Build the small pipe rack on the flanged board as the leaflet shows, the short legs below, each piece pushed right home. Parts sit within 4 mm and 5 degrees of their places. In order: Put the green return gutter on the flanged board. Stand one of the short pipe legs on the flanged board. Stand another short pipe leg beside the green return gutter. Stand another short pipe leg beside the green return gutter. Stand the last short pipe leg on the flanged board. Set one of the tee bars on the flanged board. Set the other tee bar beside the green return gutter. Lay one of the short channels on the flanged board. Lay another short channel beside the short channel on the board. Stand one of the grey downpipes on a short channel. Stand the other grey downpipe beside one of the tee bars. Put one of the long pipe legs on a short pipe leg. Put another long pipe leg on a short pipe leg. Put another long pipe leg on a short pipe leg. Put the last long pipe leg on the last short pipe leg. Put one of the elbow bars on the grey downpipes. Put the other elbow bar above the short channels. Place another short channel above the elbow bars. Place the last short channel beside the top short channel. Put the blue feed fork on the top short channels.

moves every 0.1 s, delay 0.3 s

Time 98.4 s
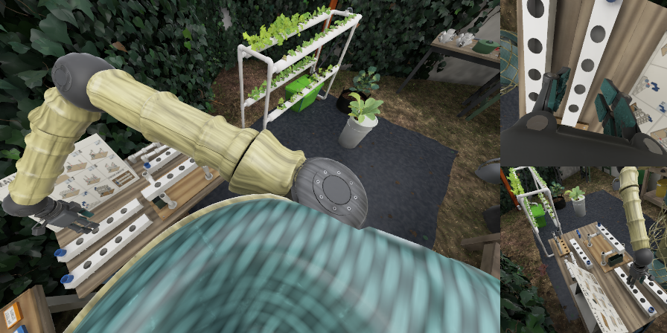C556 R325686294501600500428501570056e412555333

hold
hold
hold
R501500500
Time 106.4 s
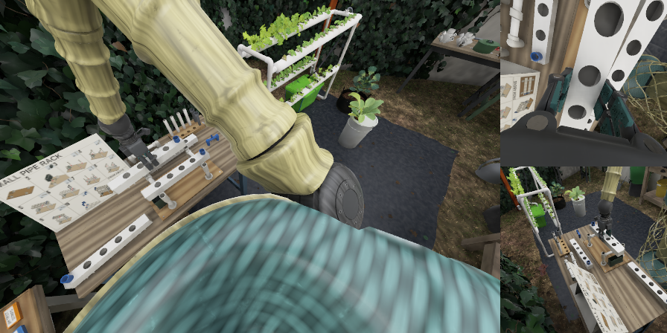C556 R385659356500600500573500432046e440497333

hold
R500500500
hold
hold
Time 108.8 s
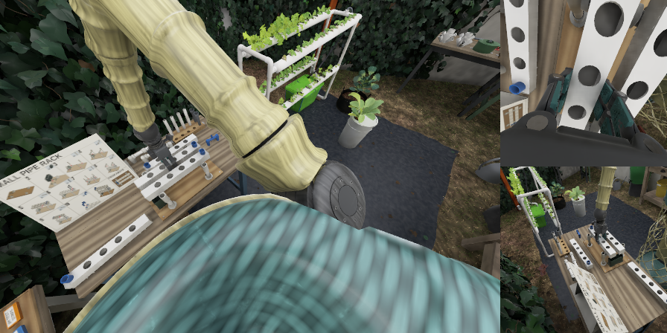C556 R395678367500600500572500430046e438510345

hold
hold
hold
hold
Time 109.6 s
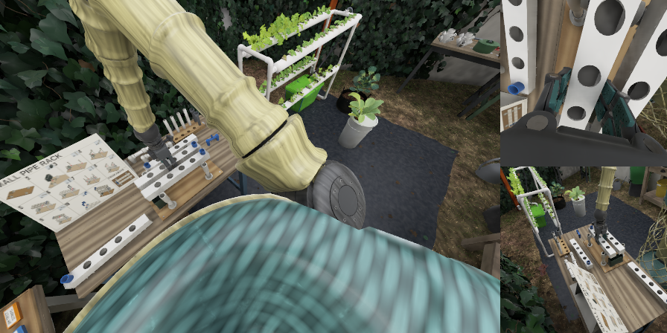C556 R395679366500600500572500430052e438510345

R501471517
R502479534
R501489548
R501497555500500500488
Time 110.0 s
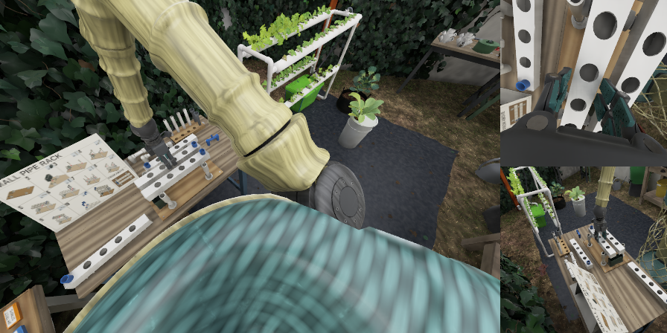C556 R396670370500600500572500430052e443504346

R502499555e518515531
R502499553e518516530
R502498553e516518528
R502499554
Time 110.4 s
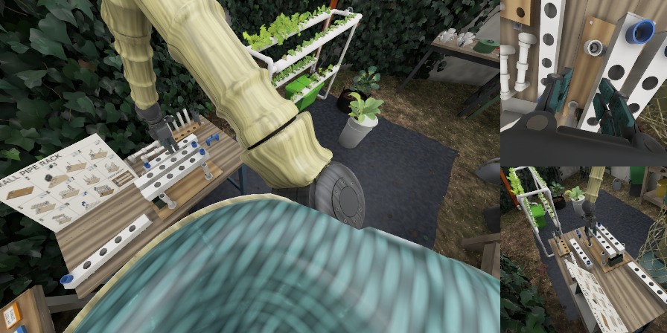C556 R396667395500600499572500430040e451508357

R502500555
R502499554
R502499553
R502499553e511527522
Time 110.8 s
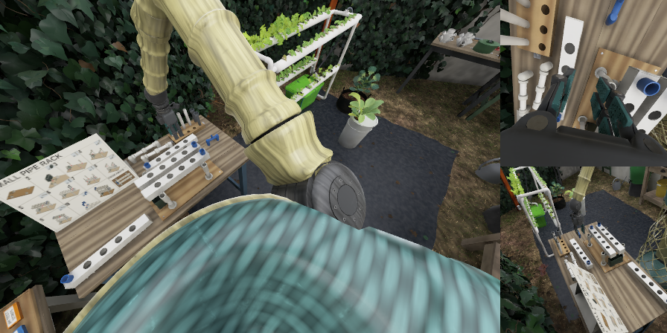C556 R397666416500600499572500430040e458516369

R501499554501500500500e510529521
R501499554e507531518
R501499553e505534517
R501499553
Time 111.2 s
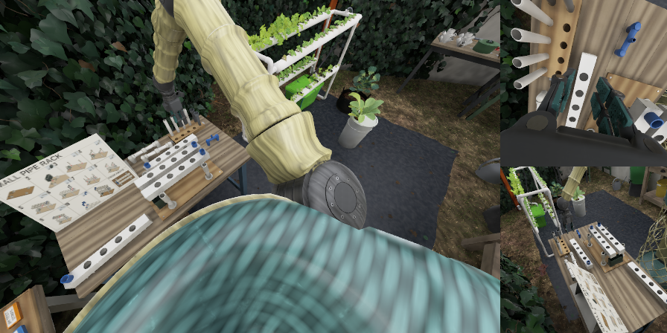C556 R398666440500600499572499430040e463528378

R501499553
R501501552
R501505548
R500508540
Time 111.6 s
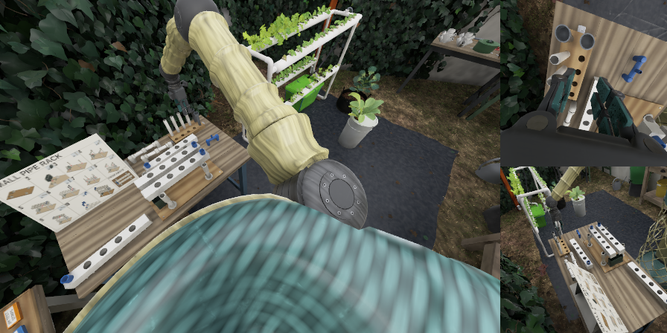C556 R398666464500600499572499430040e464545385

R500511524
R499512508
R498508500
R499503499
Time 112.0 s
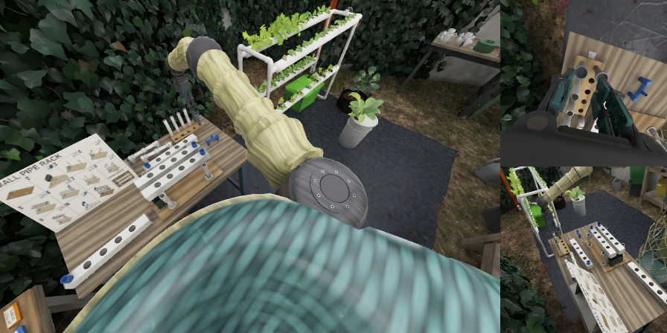C556 R399669481500600499572499430040e463569388

R499501499
hold
hold
hold
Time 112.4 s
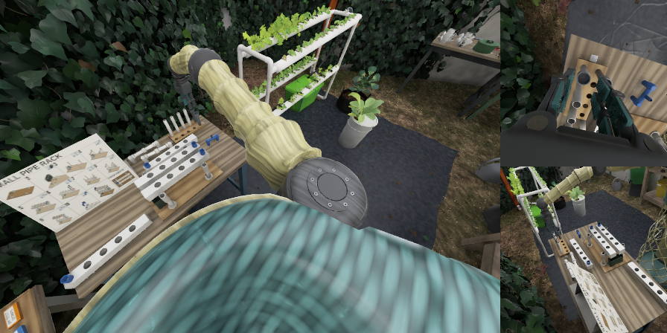C556 R399671482500600500572500430040e462572388

hold
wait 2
R499499498
hold
hold
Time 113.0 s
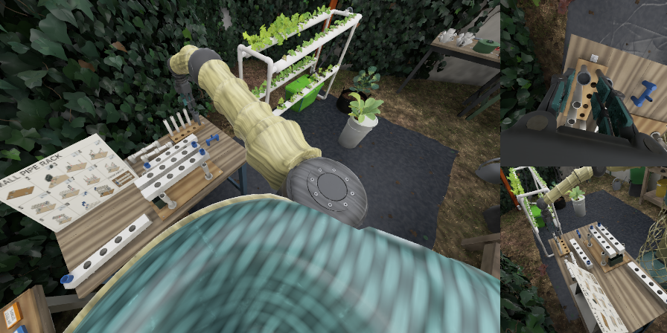C556 R399672482500600500572500430040e462572388

hold
hold
R501508500
R501517500
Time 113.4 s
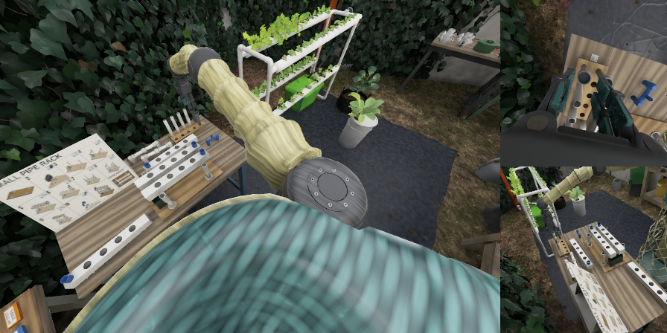C556 R399671481500600500572500430040e462571388

R501523500
R500522500
R500519499
R499515499
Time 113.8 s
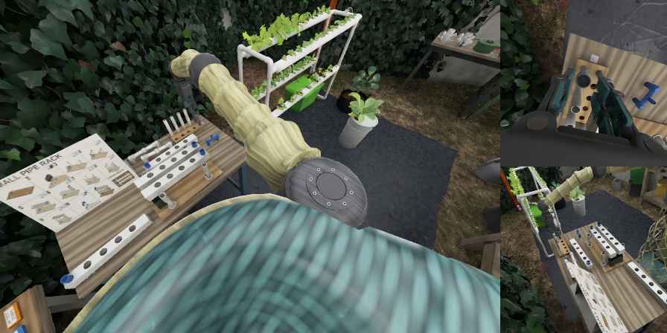C556 R399679481500600500572500430040e462578387

R499508499
hold
hold
R501499499500500500460
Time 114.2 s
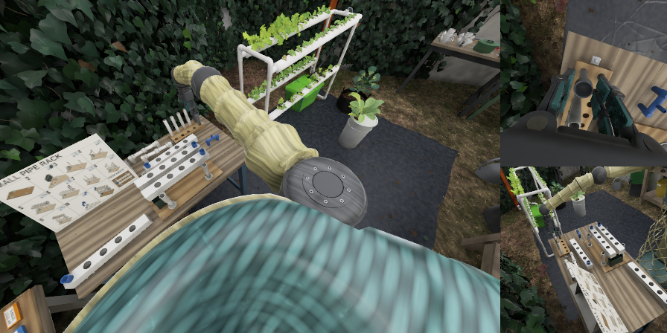C556 R399685481500600500572500430040e461586387

hold
R500499500
hold
hold
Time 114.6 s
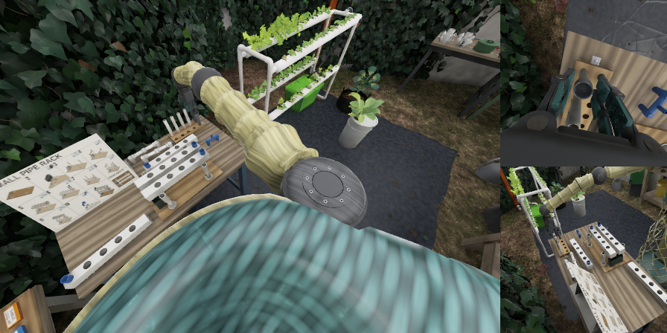C556 R399685481500600500572500430029e461585387

hold
R500486499
R500471499
R500456497500499500500
R502451493500498500500
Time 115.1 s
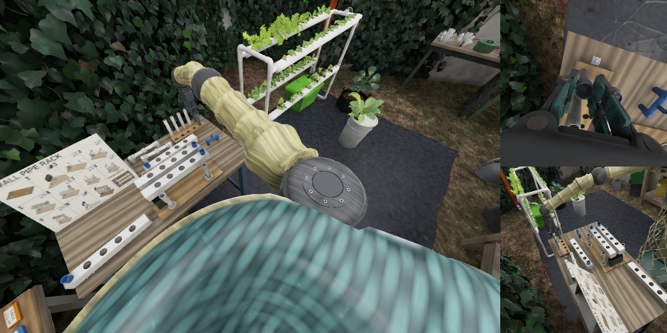C556 R399683481500600500572500430028e461583387

R504447489500497499500e513439502
R506448484500495499500e516437499
R509450477499491500500
R511454469499488500500
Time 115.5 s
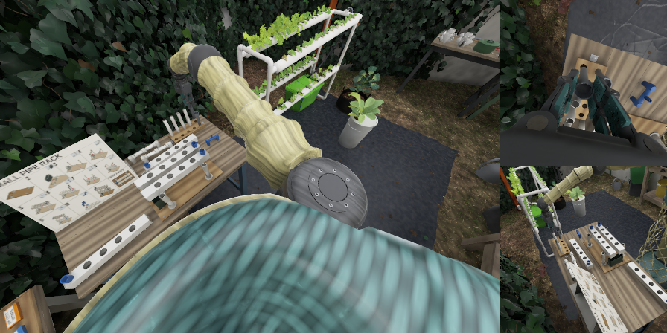C556 R400663479500600500574501432028e465559388

R513460463500485499500
R514466459500483499500
R515473458499482499500
R515480459499481499500
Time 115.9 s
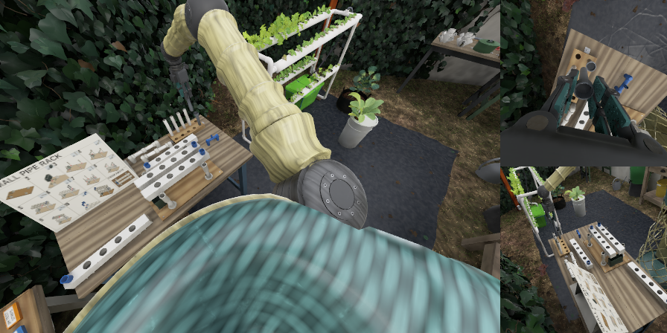C556 R404645469499600501582501443028e474529385

R515485460499481499500e526466492
R515488460499481499500
R514490461499481500500
R513492461499481499500
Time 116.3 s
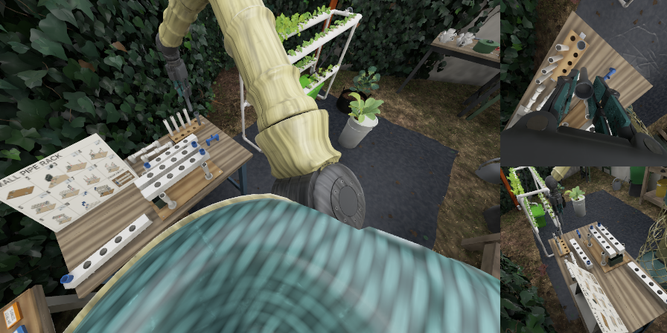C556 R410634451499600501595501468028e485510380

R513494461499480499500
R513496462499480499500
R513496462499481500500e522485495
R513495462499481500500e523486495
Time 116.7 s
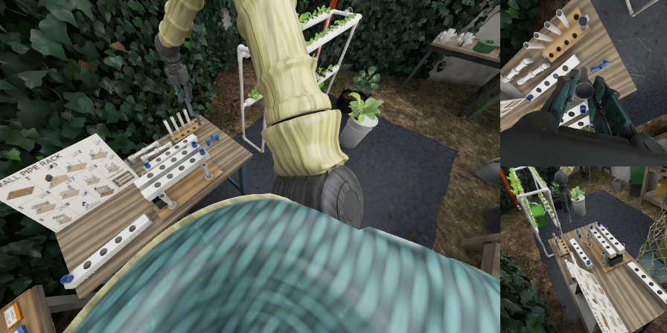C556 R417630432500600501600500501028e495499376

R514496461500481499500e520486493
R514496461500481499500e519486492
R514497460499481500500
R515497458499481500500
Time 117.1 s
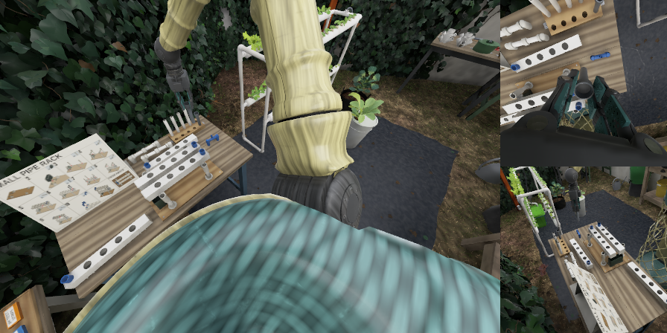C556 R422629417499600500597500526028e504491372

R516499457500482500500
R516500456500482499500e514489492
R514505458499483499500
R513509463499486499500
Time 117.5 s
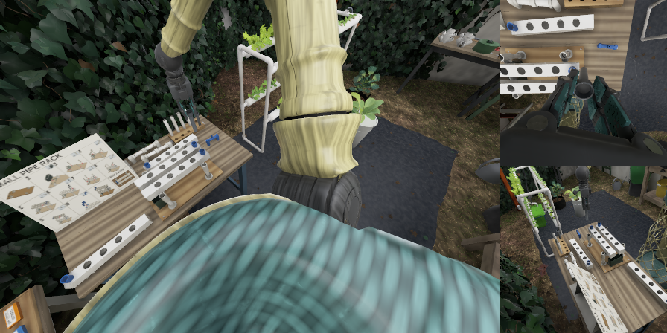C556 R429627399499600501585500553028e511485368

R508513478499492500500
R503513491500497500500
R500510498
R499505500
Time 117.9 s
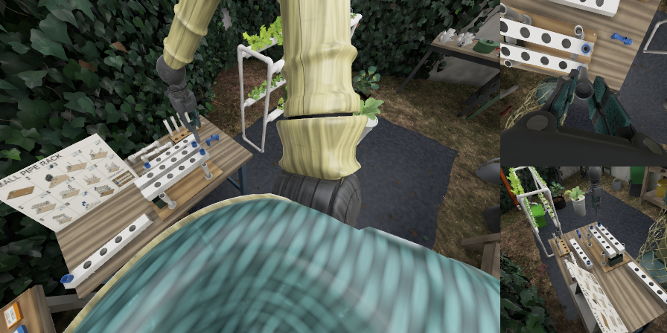C556 R435630383500600500571500571028e513482366

hold
R500500499
hold
hold
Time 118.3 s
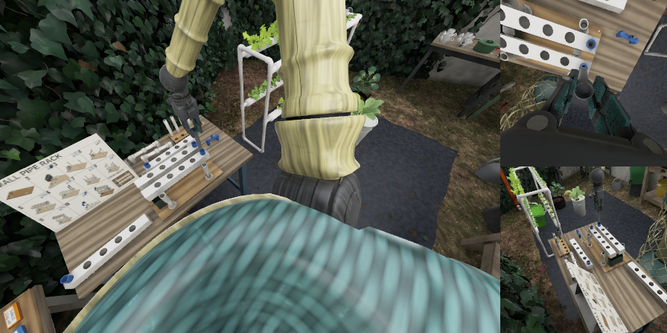C556 R436634382500600500570500572028e511483366

hold
hold
hold
R500500500
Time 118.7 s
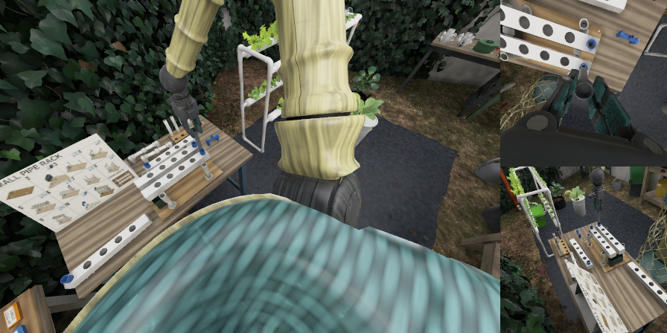C556 R436634382500600500570500572028e510483366

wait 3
R500509500499500499500
R500517500
R500519500e490510508
R500517500
R501516499
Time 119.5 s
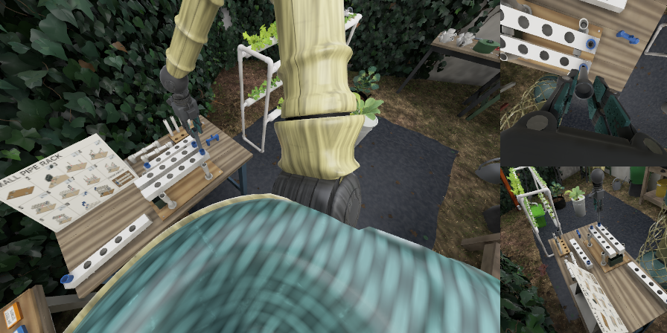C556 R436637382501600499570500572028e508485368

R500516499
R499510499
hold
hold
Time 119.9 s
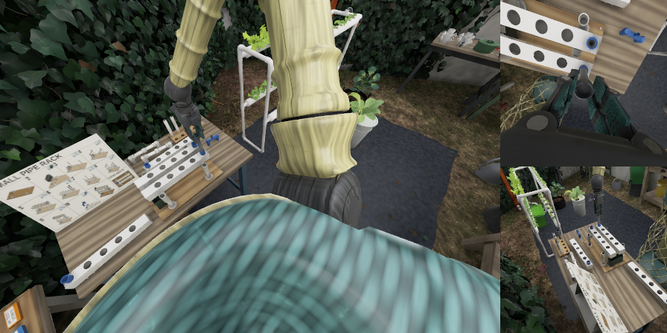C556 R436645382501600499570500572028e503489370

hold
R501502500499500500510
R501502500499500499508
R500502499
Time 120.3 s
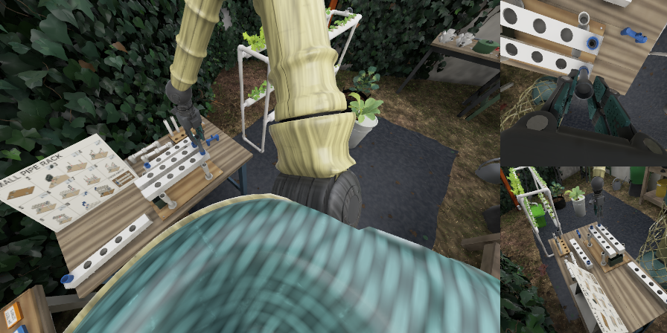C556 R435646382500600500570500572028e502489370

hold
hold
hold
hold
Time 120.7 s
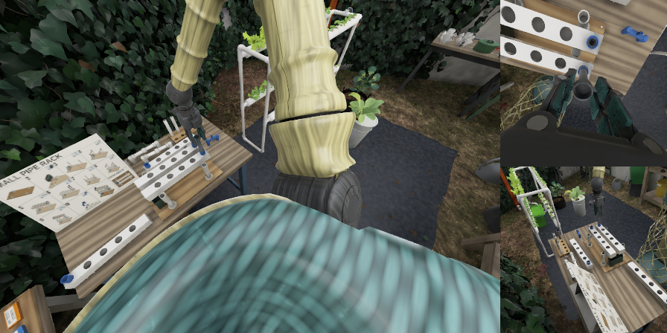C556 R436647382501600499570500572036e502490371

hold
hold
R500486500
R499473502
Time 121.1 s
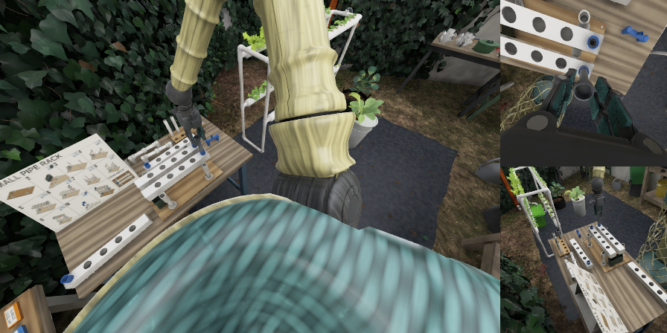C556 R436647382501600499570500572036e502490371

R495472517e522496501
R490481534501500500500e518508511
R486496546e508518517
R485507551500500500504
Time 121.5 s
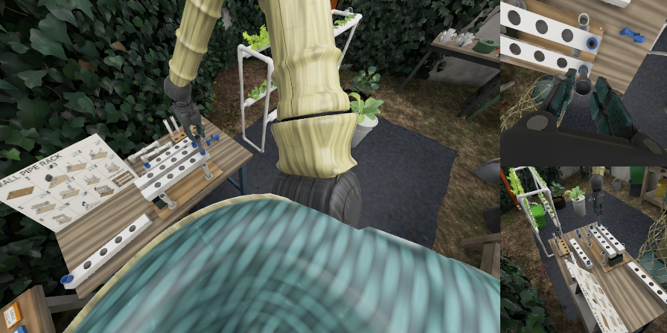C556 R435639383501600499570500572036e509487370

R484513550
R485513549
R485515548e490531520
R485516549
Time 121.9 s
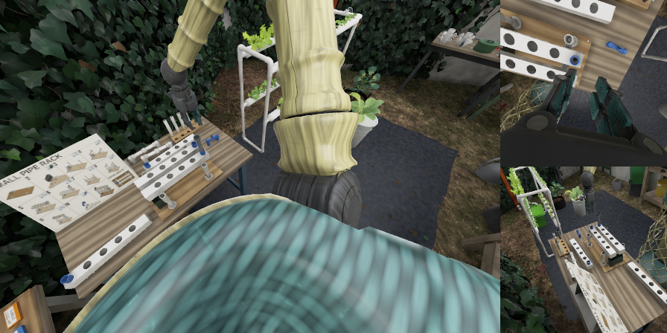C556 R429639406501600499570500572040e509497378

R485518549501500501500
R485518549
R484518548
R484518547e483538514
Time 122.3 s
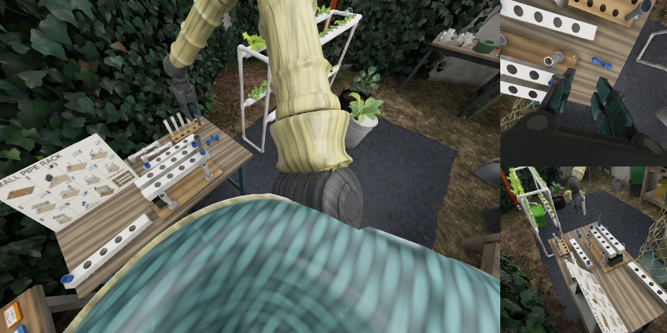C556 R423645425501600499570500572040e504511387

R485519547e483540513
R486521548e480542511
R485522547
R485524544
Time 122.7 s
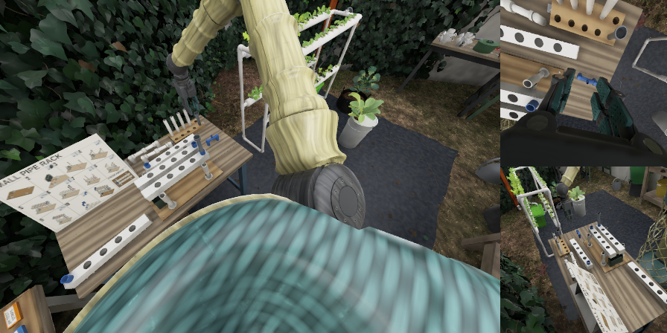C556 R416653446501600499570501572040e497528393

R486525537
R489525529
R494520517
R497515506
